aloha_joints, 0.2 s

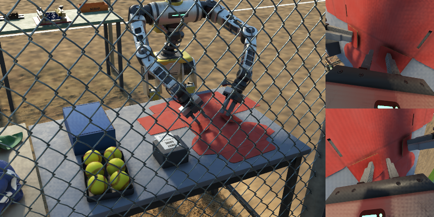R joints 61 10 -66 32 96 -63 0, 588 -55 38, 5 58 -81, -12 81 57, 35. L joints 71 28 -102 62 114 -36 29, 567 88 39, 21 -54 -81, -12 81 -57, 36. Torso joints 459. Base. Camera 1980 -743 926, -83 29 -47, 33 94 0
[1.232, 0.481, -1.773, 1.082, 1.981, -0.634, 0.499, 0.33, 1.058, 0.167, -1.150, 0.551, 1.672, -1.100, 0.005, 0.32, 0.459, 0.000, 0.000, 0.000]

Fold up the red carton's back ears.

[1.220, 0.475, -1.760, 1.070, 1.972, -0.635, 0.495, 0.33, 1.057, 0.157, -1.148, 0.528, 1.673, -1.096, -0.009, 0.32, 0.460, 0.000, 0.000, 0.000]
